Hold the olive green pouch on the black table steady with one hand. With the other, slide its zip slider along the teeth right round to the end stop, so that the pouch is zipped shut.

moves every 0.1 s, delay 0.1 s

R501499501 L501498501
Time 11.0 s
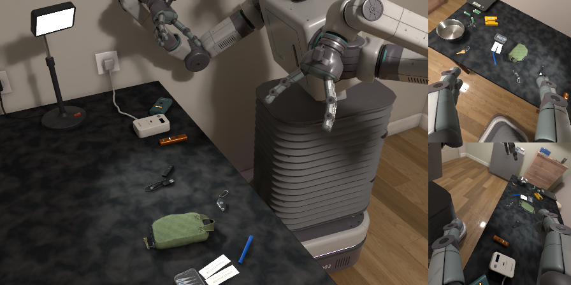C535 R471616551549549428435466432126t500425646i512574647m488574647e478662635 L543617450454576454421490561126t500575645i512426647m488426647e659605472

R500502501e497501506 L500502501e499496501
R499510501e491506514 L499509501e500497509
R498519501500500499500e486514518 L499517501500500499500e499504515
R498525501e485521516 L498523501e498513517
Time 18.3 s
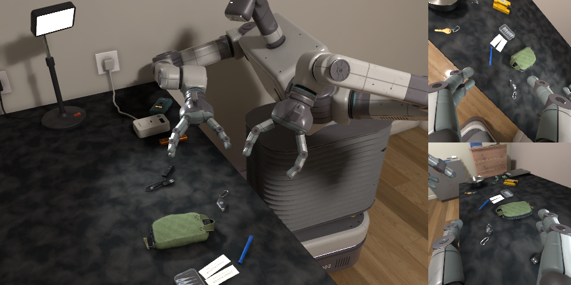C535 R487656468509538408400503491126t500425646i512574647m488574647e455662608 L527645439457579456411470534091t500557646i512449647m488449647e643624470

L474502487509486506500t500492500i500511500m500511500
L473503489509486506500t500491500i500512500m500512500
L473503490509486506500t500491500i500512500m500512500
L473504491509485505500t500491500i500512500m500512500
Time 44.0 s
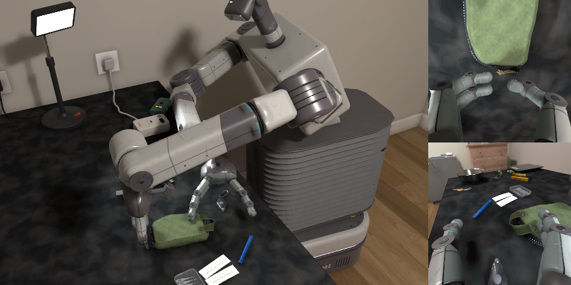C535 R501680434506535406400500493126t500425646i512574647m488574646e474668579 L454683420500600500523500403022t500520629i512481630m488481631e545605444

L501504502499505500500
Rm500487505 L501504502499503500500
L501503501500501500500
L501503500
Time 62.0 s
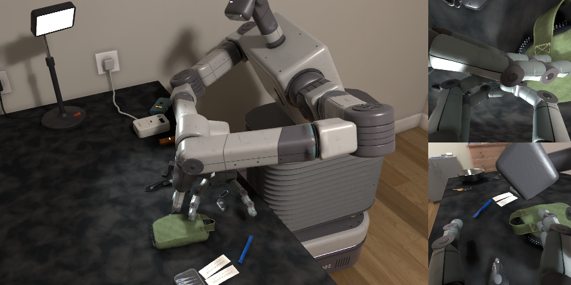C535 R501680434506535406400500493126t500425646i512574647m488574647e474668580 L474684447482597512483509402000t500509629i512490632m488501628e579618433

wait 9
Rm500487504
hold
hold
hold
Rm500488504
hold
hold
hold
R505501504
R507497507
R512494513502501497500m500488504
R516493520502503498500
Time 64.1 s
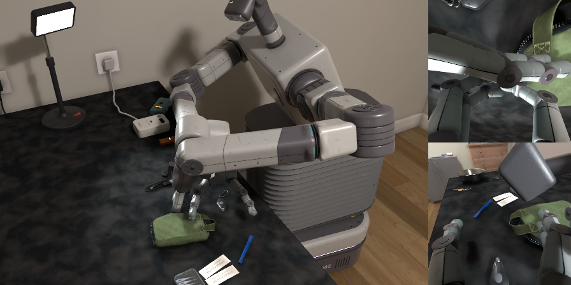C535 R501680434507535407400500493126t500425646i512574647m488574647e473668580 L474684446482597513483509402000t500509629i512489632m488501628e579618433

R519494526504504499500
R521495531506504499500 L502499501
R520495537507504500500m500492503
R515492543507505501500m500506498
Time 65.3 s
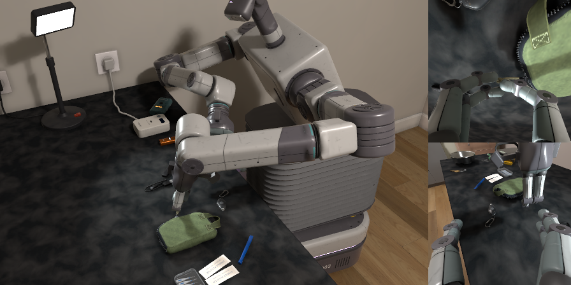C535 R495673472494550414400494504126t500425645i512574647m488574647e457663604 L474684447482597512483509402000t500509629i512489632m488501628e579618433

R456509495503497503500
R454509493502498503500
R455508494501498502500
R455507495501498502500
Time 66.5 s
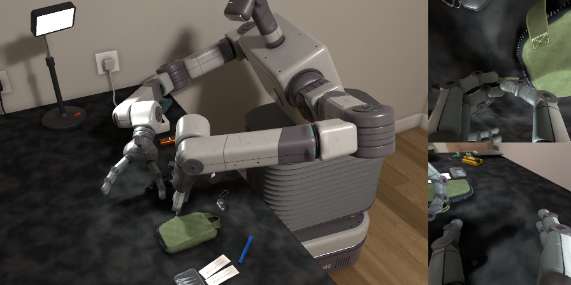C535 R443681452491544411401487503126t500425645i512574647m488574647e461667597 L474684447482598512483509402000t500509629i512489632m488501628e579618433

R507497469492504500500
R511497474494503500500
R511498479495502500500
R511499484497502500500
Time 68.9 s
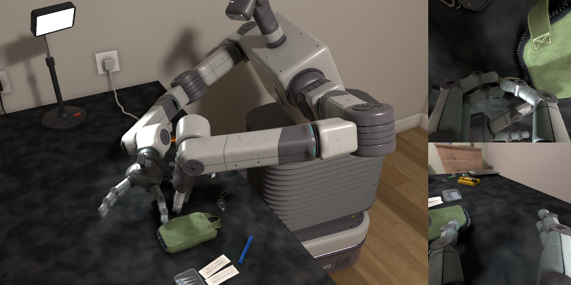C535 R447679432486530406401489511126t500422644i512574647m488574647e475669579 L474684447482598512483509402000t500509629i512489632m488501628e578618433

Rt500503502
hold
R500501503t500502501
hold
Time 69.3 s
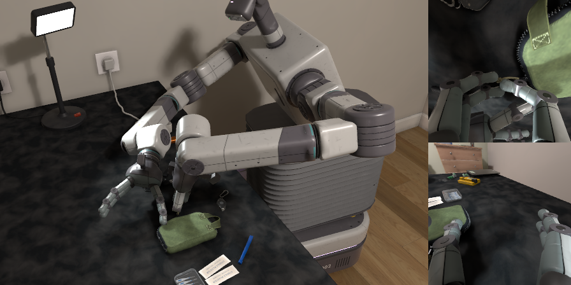C535 R447680432486530406401489511126t500425646i512574647m488574647e474668579 L474684447481597512483509402000t500509629i512489632m488501628e579618433

hold
hold
Rt500501500
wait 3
Rt500500499
Rt500499500
hold
hold
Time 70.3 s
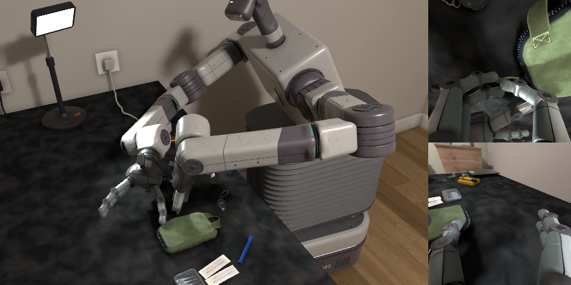C535 R447680432486530406401489511126t500426645i512574647m488574647e474668580 L474684447481597512483509402000t500509629i512489632m488501628e579618433

hold
hold
hold
Rt500499499
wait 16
Rt500500501
hold
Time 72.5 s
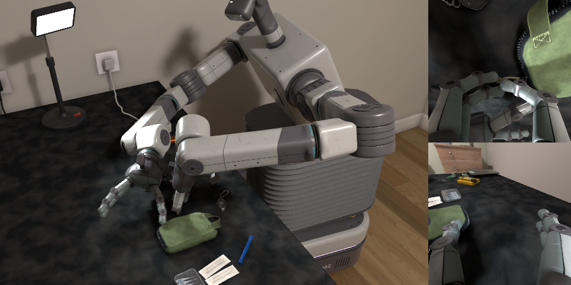C535 R447680432486530406401489511126t500425645i512574647m488574647e474668580 L474684447482597512483509402000t500509629i512489632m488501628e579618433

hold
hold
Rt500499499e500495498
Re497488499
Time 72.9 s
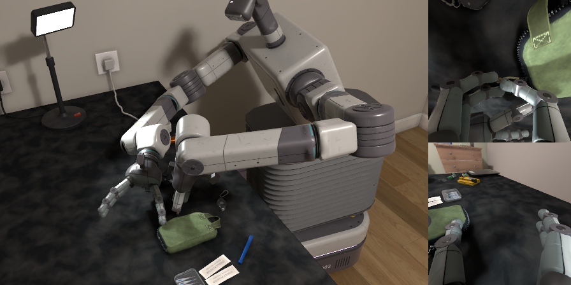C535 R447680432486530406401489511126t500425646i512574647m488574647e474668580 L474684447482597512483509402000t500509629i512489632m488501628e579618433

Re497485499
Re498487499
Re499489498
Re500490498
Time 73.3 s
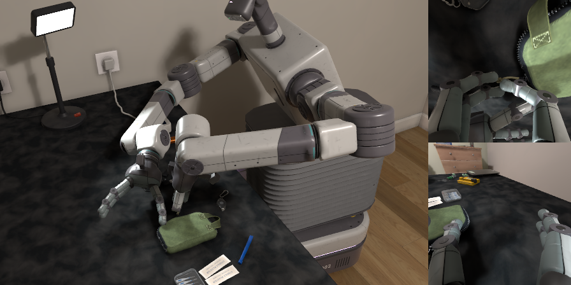C535 R447680432486530406401490511126t500425646i512574647m488574647e471661580 L474684447481597512483509402000t500509629i512489632m488501628e579618433

Re500491498
Re501493498
Re501495498
Re501496498
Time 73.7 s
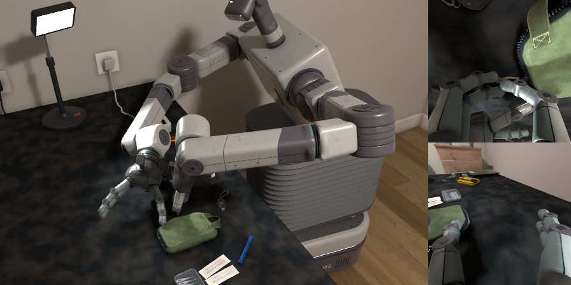C535 R446680432486530406401490511126t500425645i512574647m488574647e470655580 L474684447482597512483509402000t500509629i512489632m488501628e579618433

Re502498498
Re502499498
hold
hold
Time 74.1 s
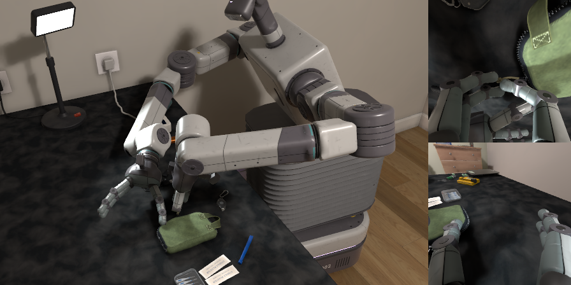C535 R446680432486530406401490512126t500425645i512574647m488574647e470651581 L474684447481597512483509402000t500509629i512489632m488501628e579618433

hold
hold
hold
hold
hold
Rt500501500
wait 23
Rt500500501
hold
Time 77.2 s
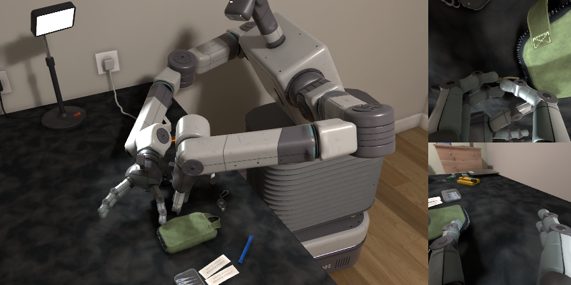C535 R447680432486530406401490512126t500425645i512574647m488574647e470651581 L474684447482597512483509402000t500509629i512489632m488501628e579618433

hold
Rt500501500
hold
hold
hold
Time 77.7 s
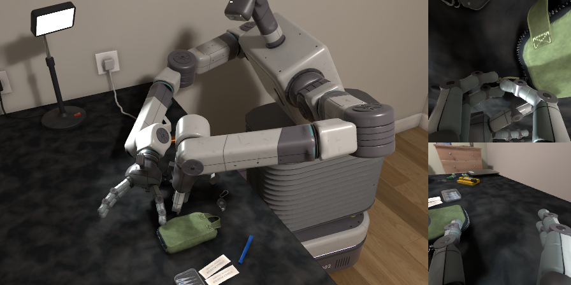C535 R446680432486530406401490512126t500425646i512574647m488574647e469651581 L474684447482597512483509402000t500509629i512489632m488501628e579618433

hold
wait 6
R502493502 L502498500499498502500
R502488502 L503498499499496504500
R506488500499500503500 L504497500499495505500
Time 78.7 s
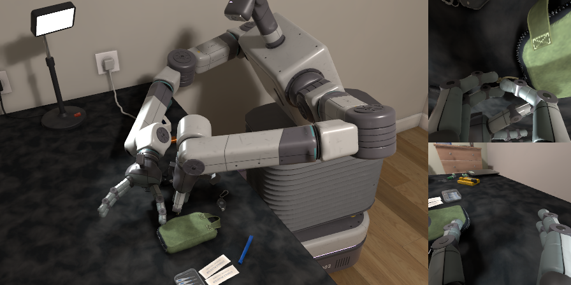C535 R447679432486530406401490511126t500425646i512574647m488574647e469650581 L474685446480597511485508401000t500509629i512489632m488501628e580618433

R510492499497500505500 L504496500498494506500
R512495498497500505500t500499500 L504497500498495506500
R511496498497501505500 L503497499499495505500
R508497499
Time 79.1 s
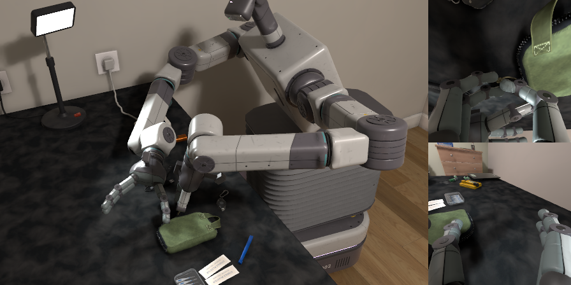C535 R450676431484526405402484512126t500425646i512574647m488574647e470647580 L475684446470595508492505400000t500509629i512489632m488501628e586624432

R504499501 L502498501499499501500
R501499503t500501500
hold
hold
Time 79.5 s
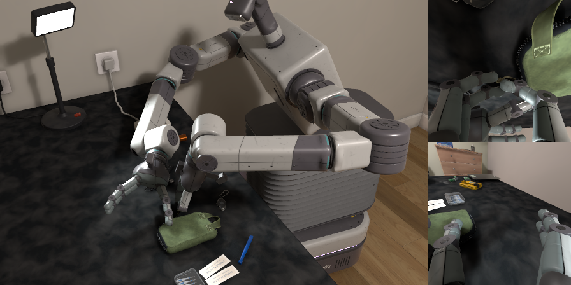C535 R451677430483525405402482513126t500425646i512574647m488574647e470646579 L475684446469595506494505400000t500509629i512489632m488501628e587627431

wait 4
R503497503
hold
hold
hold
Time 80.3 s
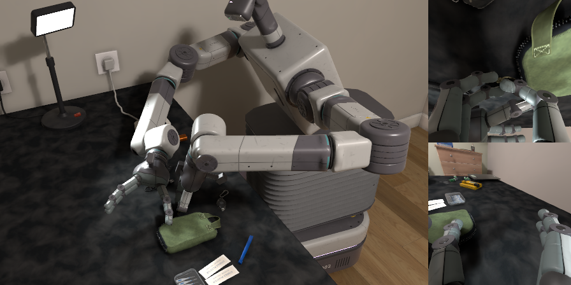C535 R451677430483525405402482513126t500425646i512574647m488574647e470645580 L475684445469595506494505400000t500509629i512489632m488501628e587627431

hold
R502499502
R502502502
R502504502
R502504502
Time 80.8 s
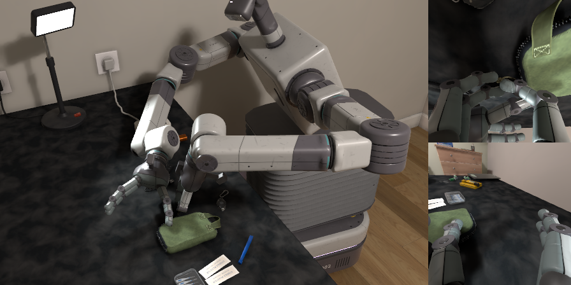C535 R451678430483525405402482513126t500425646i512574647m488574647e470646580 L475684445469595506494505400000t500509629i512489632m488501628e587627431

R502504502
R502504502
R502504502t500499500
hold
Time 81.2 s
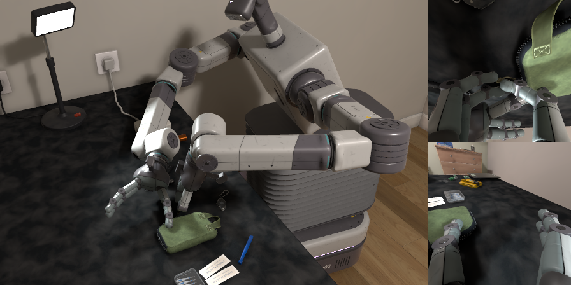C535 R451680430483524404402484513126t500426646i512574647m488574647e470649580 L475683446469595506494505400000t500509629i512489632m488501628e587627431

hold
Rt500499499
Rt500499499
R502503502
R502504502
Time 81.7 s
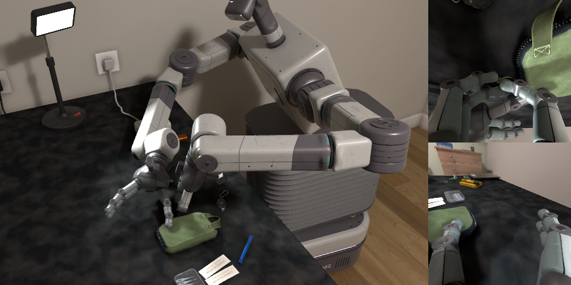C535 R451680430483525405402485513126t500425646i512574647m488574647e470650580 L475684446469595506494505400000t500509629i512489632m488501628e587627431

hold
hold
R503504502t500499500
hold
hold
hold
hold
hold
Rt500498499
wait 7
R503504502
hold
hold
hold
hold
hold
Rt500499499
hold
hold
hold
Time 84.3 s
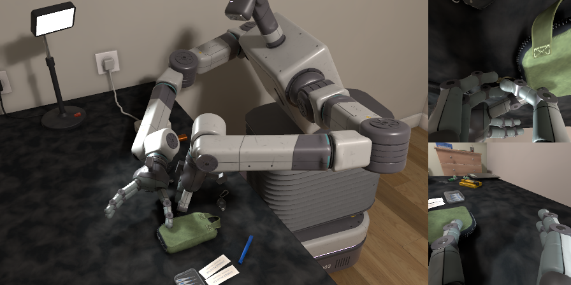C535 R451680430483524404402486513126t500425645i512574647m488574647e470651580 L475684446469595506494505400000t500509629i512489632m488501628e587627431

R503505502
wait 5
Rt500498500
hold
Rt500499500
hold
hold
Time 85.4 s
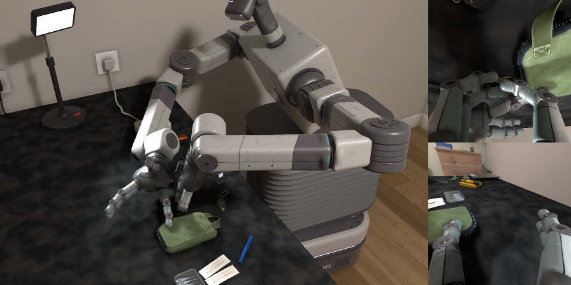C535 R451680430483524404402486513126t500425646i512574647m488574647e470651580 L475684446469595506494505400000t500509629i512489632m488501628e587627431

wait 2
L503498501
L507498503
L511498504500499501500
L514498504500497501500
L516498505499496502500
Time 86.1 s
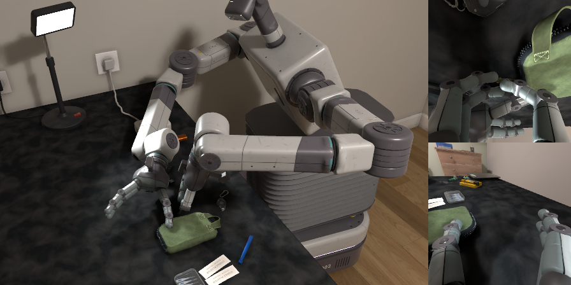C535 R451680430484524404402486513126t500425645i512574647m488574647e470651580 L477683446468595506495505400000t500509629i512489632m488501628e590631431

L517498506499496503500e505573499
L520498505499494505500e502586507
L523499502498490506500e508568514
R503504502 L525498498497489507500e514550518
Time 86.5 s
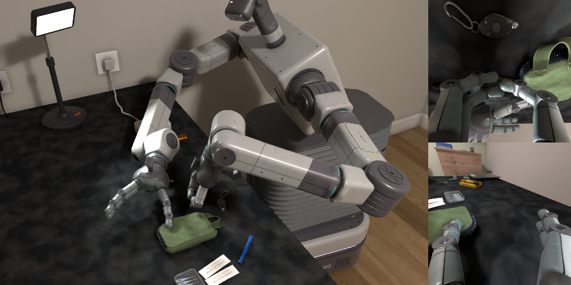C535 R451680430484525404402486513126t500424645i512574647m488574647e470651580 L484683448462593503501504400000t500509629i512489632m488501628e592662431

L524499494497489507500
L521499489497489507500
L519499486497489506500
Rt500500499 L517500484498491505500
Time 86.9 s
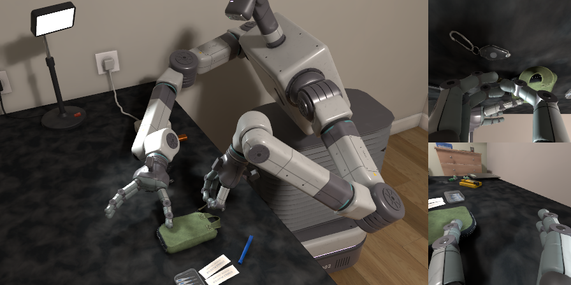C535 R451680430483524404402486513126t500425646i512574647m488574647e470651580 L493683445452588492518501402000t500509629i512489632m488501628e599683440

R502505502 L515500483498493504500
Rt500499500 L513500481499496503500
R503505502t500499500 L512500481499498501500
L511500480
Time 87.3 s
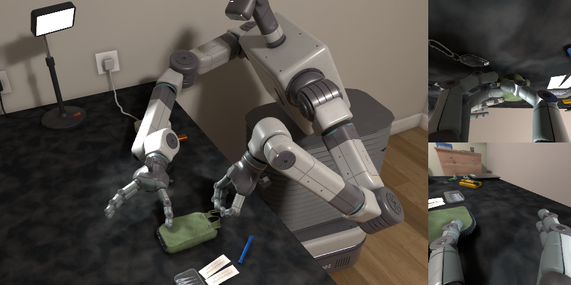C535 R451680430483524404402486513126t500425645i512574647m488574647e471651579 L500683437448584485528501404000t500509629i512489632m488501628e604692448

L511500481
L510500482
L509499483
L507499485
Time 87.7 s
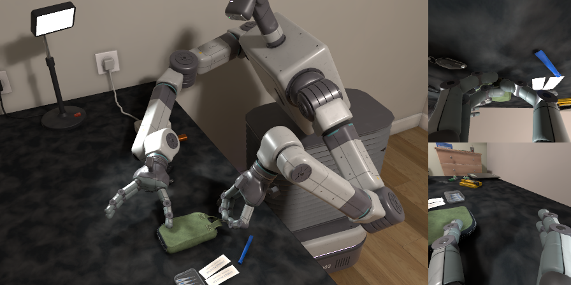C535 R451680430483524404402486513126t500425646i512574647m488574647e471651580 L504684428448584485529500404000t500509629i512489632m488501628e606694450

L506499486
L506500487
L505499489
L504499491
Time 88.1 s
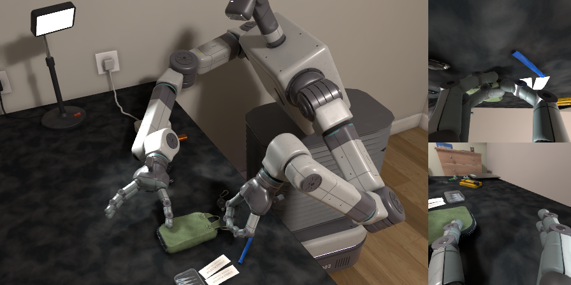C535 R451680430483524404402486513126t500425646i512574647m488574647e471651580 L507684422448584485529500404000t500509629i512489632m488501628e607694451

L503499492
L502499494
Rt500498499 L502498496
hold
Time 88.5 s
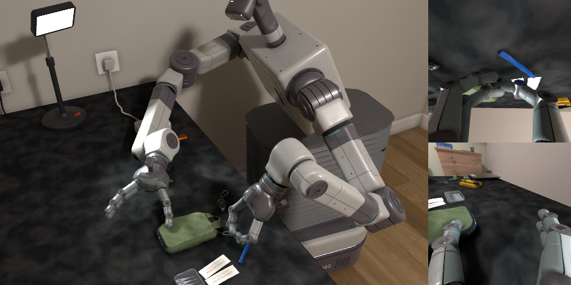C535 R451680430483524404402486513126t500425646i512574647m488574647e471651580 L508684418448584485529500404000t500509629i512489632m488501628e607694451

L501499499
hold
hold
L502498499
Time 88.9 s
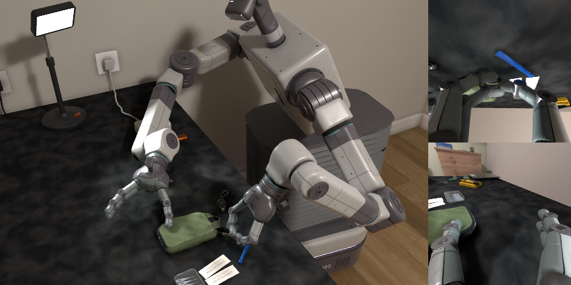C535 R451680430483524404402486513126t500425645i512574647m488574647e471651579 L508684417448584484529500404000t500508629i512489633m488501628e607694451

L502499498
L502499498
hold
hold
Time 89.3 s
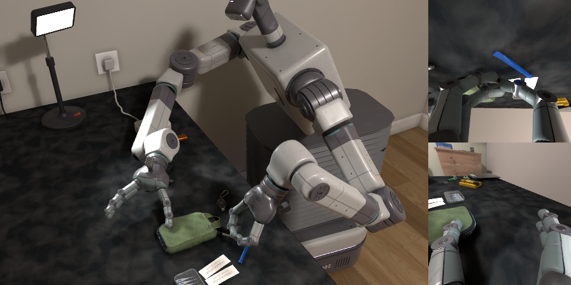C535 R451680430483524404402486514126t500425645i512574647m488574647e471651579 L508684417448584485529500404000t500508629i512489633m488501628e607694451

R503505502t500499500
L500499501
L498501505
L496504508
L497503506
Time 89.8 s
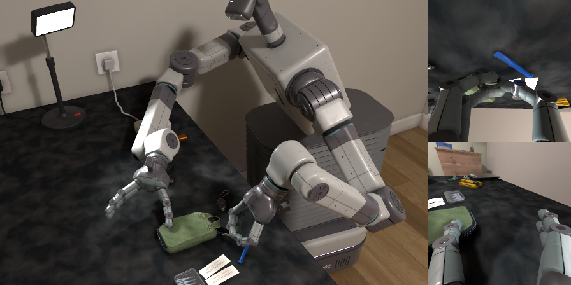C535 R451680430483524404402486513126t500425646i512574647m488574647e471651580 L508685417448584484529500404000t500508629i512489633m488501628e607694451

hold
hold
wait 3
L499499501
hold
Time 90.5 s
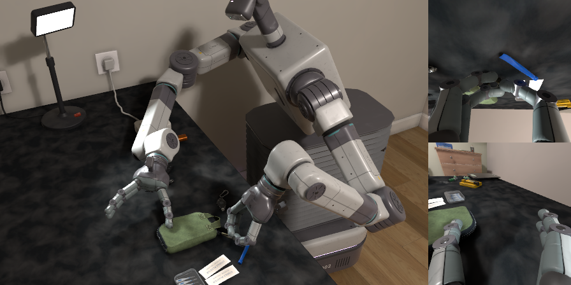C535 R451680430483524404402486513126t500425646i512574647m488574647e470651580 L507686419448584484529500404000t500508629i512489633m488501628e607694452

Rt500499499
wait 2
Lt500493496i500510495
Lt500498499i500504499m500501500
Lt500501500i500499500m500499500
Lt500502500m500498500
